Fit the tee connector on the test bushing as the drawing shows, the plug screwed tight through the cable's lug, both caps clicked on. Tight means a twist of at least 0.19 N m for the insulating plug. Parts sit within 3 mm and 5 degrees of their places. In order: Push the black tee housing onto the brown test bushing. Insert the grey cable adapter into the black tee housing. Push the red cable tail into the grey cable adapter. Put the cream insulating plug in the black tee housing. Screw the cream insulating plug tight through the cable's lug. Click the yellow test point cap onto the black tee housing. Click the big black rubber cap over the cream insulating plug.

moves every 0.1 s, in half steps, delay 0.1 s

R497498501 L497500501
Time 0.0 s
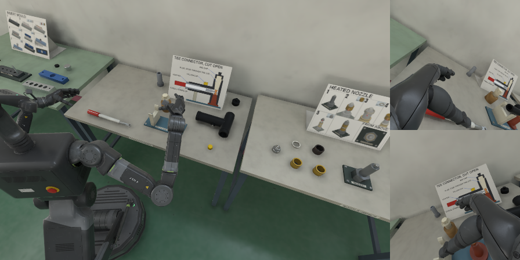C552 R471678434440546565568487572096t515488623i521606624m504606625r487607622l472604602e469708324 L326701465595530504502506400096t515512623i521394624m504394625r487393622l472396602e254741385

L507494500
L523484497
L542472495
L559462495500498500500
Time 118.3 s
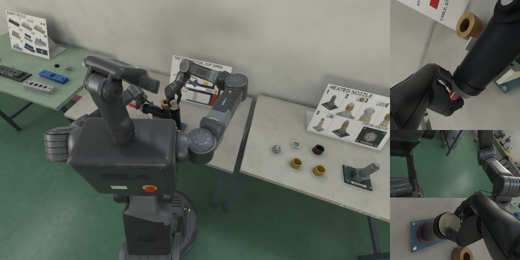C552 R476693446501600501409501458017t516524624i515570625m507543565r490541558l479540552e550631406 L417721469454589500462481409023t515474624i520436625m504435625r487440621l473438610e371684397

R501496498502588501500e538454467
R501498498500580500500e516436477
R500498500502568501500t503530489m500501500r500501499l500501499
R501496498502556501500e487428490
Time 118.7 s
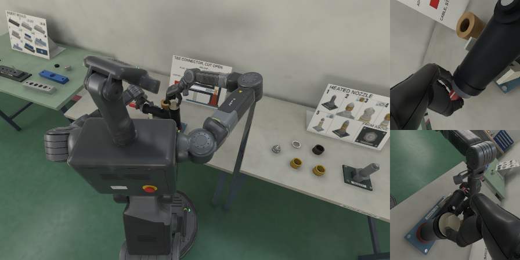C552 R476693446501600500403501524018t516524624i515570625m507544563r490542557l478541552e559621398 L417721469454589500462481409023t515474624i520436625m504435625r487439621l473438610e371684397

R501498498500550500500
R501498498500546500500e470438499
R501498498500546500500e487474499
R500498496500552500500e508520502
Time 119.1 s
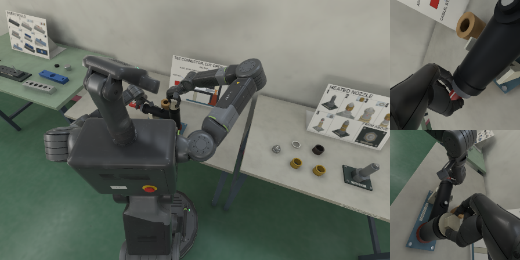C552 R477693446501600500419500558018t516524624i515570625m507545563r490542556l478542551e554606397 L417721469454589500462481409023t515474624i520436625m504435625r487440621l473438610e371684397

R499498497500560500500e519552507
R501498498502564501500e517564510
R501498498502578501500e497564521
R501498498500594500500
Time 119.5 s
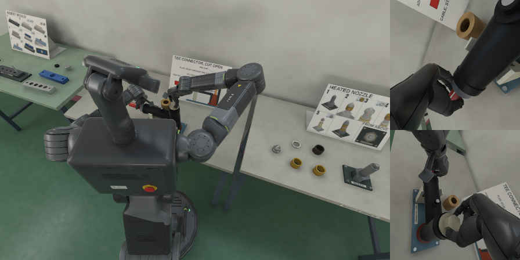C552 R476693446501600500449500586018t516524624i515570625m507545563r490542556l478542551e557614398 L417721469454589500462481409023t515474624i520436625m504435625r487439621l473438610e371684397

R500498500500604500500
R500498500500608500500
R501496498500610500500e409508549
R501496498501608498500e404492541
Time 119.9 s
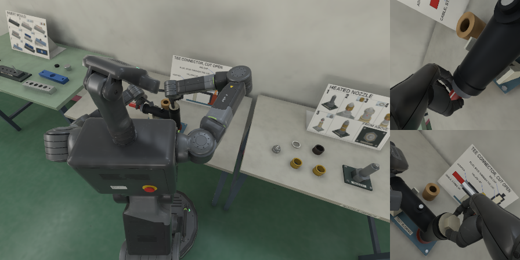C552 R476693446500600500518500598018t516524624i515570625m507545563r490542556l478542551e547621406 L417721469454589500462481409023t515474624i520436625m504435625r487440621l473438610e371684397

R501498498501608498500
R501498498499608497500e415502527
R501498498498608499500e413480519
R501496498500608500500e426482512
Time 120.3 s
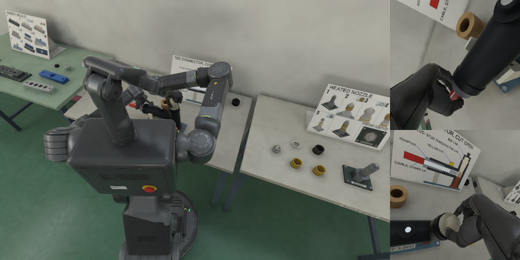C552 R476693446500600500582500557018t516524624i515569625m507545563r490542556l478542551e528621414 L417721469454589500462481409023t515474624i520436625m504435625r487440621l473438610e371685397

R501496498500592500500 Lt500472491i500519493m500505499r500502499
R502496497500564500500e469506505
R502496497500548500500e474492501
R501496498500542500500e475486499
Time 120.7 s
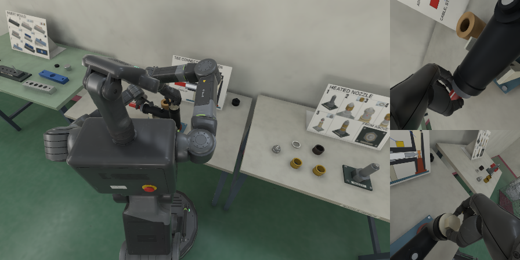C552 R476693446500600500600500495018t515524624i515570625m507545563r490542556l478542551e517620416 L417721469454589500462481409023t515473624i521436625m504434625r487439621l473438610e371684397

R500498496500540500500e457456494
R500498496500544500500e428418481
R500498496500552500500e409416473
R501496498500546500500e428450477
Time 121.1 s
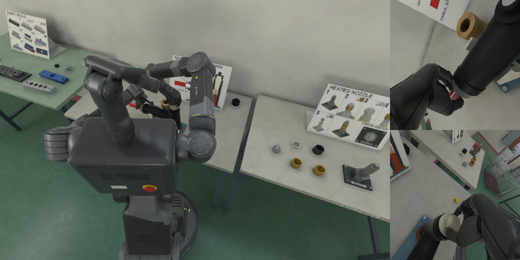C552 R476693446501600500593499464018t516524624i515569625m507545563r490542556l478542551e507610414 L417721469454589500463481409023t515473625i521436625m504434625r487439621l473438610e371684397

R501496498499524502500
R501496498
hold
hold
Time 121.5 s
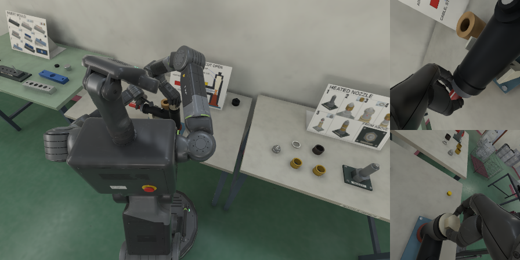C552 R476693446500600500584500446018t515524624i515570625m507545563r490542556l478542551e498604411 L417721469454589500462481409023t515473625i521436625m504434625r487439621l473438610e371684397

hold
hold
R499494497
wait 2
Rt501516496i502484496
R499496497t500499500i500499500
Ri500501500
R500498496500498500500t500498500i500501500
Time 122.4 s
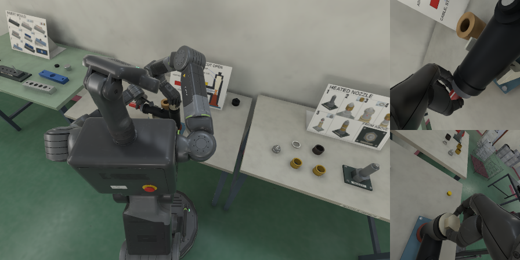C552 R476693446500600500584500446019t515523624i515571626m507545563r490542556l478542551e498604411 L417721469454589500462481409023t515473625i521436625m504434625r487439621l473438610e371684397

R502498497500478500500t500498500i500501500e504498500
R502498497500454500500t500498500i500502500e520500502
R502498497500428500500t500495500i500505500m500499504r500500503l500499503e547508507
R504500498500406500500t500496500m500499506r500499504e569524512 Lt500473490m501506498r500501500
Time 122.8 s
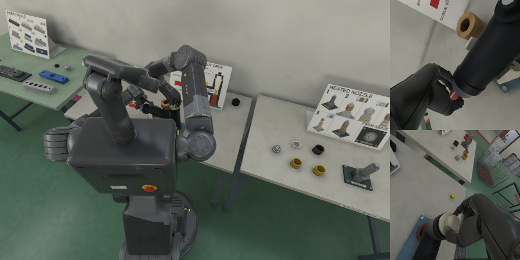C552 R476693446500600500592500461023t515521624i515573626m507545563r490542556l478542551e500603411 L417721469454589500462481409023t515473625i521436625m504434625r487439621l473438610e371684397

R503498499500394500500i500501500m500500506r500497504l501498506e586532511
R503498499502394501500m499500506r500499505l500499503e589536506
R501498498503394499500m499500505l500500503e589530498
R501498498503394499500m500499504r500500504l500500502
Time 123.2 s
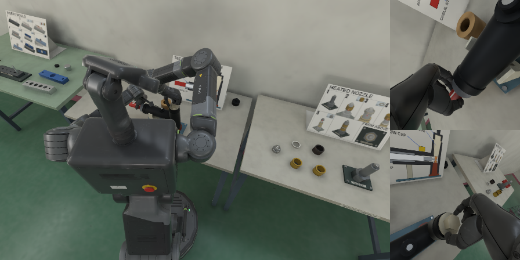C552 R476693446500600499595500533028t515517624i515576626m507544570r490540561l478540556e517609413 L417721469454589500463481409023t515473624i521436626m505434625r487439621l473438610e371684397

R501496498502394501500m500500502r500500502
R501498498500394500500r500500502e580484470
R501498498500394500500t500501500m500500501l501500501
R501498498500392500500r500500501e587494458
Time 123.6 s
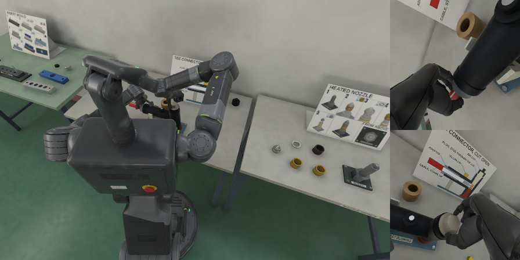C552 R476693446501600500544500590028t515517624i515576626m506544574r490540565l478540558e534608409 L417721469454589500462481409023t515473624i521436626m505434625r487439621l473438610e371684397

R503498499500394500500r500500501
R503498499500398500500l500499501e568494459
R503498499499412502500
R500498500499428502500e519480479
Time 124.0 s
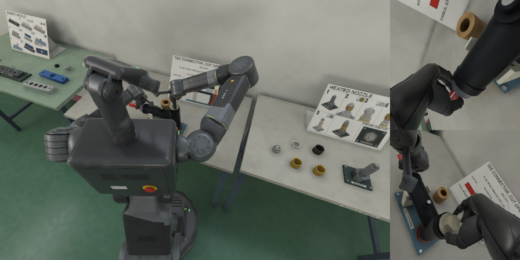C552 R476693446502600500468500595027t515518624i515576626m506543574r490540566l479540559e550607400 L417721469454589500463481409023t515473624i521436626m505434625r487439621l473438610e371684397

R500500500499438502500
R500496500499446502500
R502494501502452501500e502496497
R499496502502456501500e526540499
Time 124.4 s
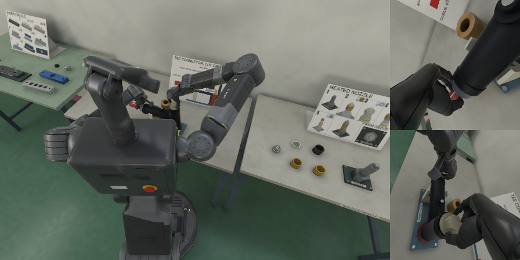C552 R476693446501600499428501569027t515518624i515576626m506543574r490540566l479539560e552602397 L417721469454589500463481409023t515473624i521436626m505434625r487439621l473438610e371684397

R501500498500456500500e538574502
R502500497500456500500e538584502
R501498498500448500500e526594506
R499498497500432500500e511606513
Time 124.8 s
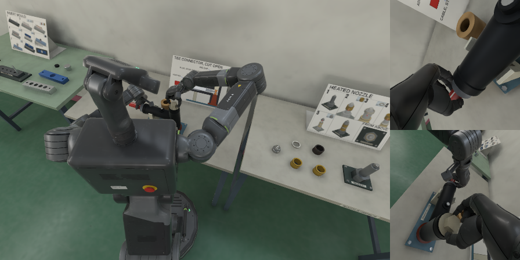C552 R476693446501600500410501543027t515518624i515576626m506543574r490540566l479539560e558614397 L417721469454589500463481409023t515473624i521436626m505434625r487439621l473438610e371684397

R500500496500418500500
R501498498500406500500
R498498499500396500500
R497498498500394500500
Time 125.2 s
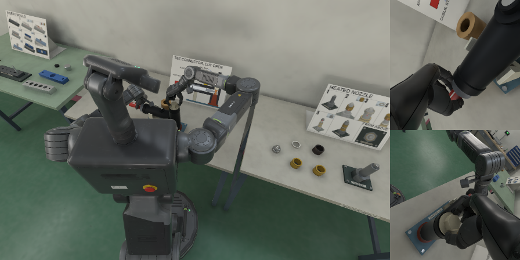C552 R477693446501600500401501487027t515518624i515576626m506543574r490540566l479539560e556632401 L417721469454589500463481409023t515473624i521436626m505434625r487439621l473438610e371684397

R498498496500394500500e412508548
R498498496501392498500
R498496499501392498500e398486540
R498498499502408497500
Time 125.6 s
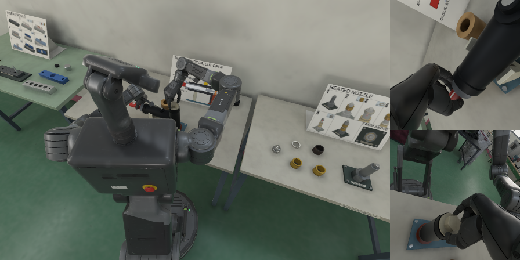C552 R477693446499600500438500422027t515518624i515576626m506543574r490540566l479539560e539635411 L417721469454589500463481409023t515473624i521436626m505434625r487439621l473438610e371684397

R500496500502430497500
R502498497502460497500
hold
R501498498501498498500
